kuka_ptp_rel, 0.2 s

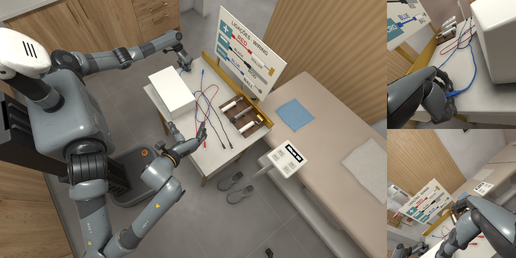R joints -29 53 42 140 -91 53 -104, 410 -218 1185, 36 88 -32, 87 -44 -22, 96, tips 17 -13 122, 29 106 123, 6 107 125, -18 107 121. L joints 45 27 -2 39 62 -78 -68, 656 323 798, -9 -5 -99, -54 84 1, 3, tips 16 -32 106, 25 -58 107, 6 -45 64, -13 -42 57. Torso joints 681. Base. Camera 293 -487 1827, 19 35 -92, 88 -47 0

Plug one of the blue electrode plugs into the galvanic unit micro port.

R: PTP_REL {A1 0.01, A2 0.03, A3 0.03, A4 0.06, A5 -0.03, A6 0.01, A7 0.09}
L: PTP_REL {A1 -3.21, A2 -0.12, A3 0.76, A4 5.01, A5 -0.47, A6 0.85, A7 0.38}
L: GRIP(3.5)
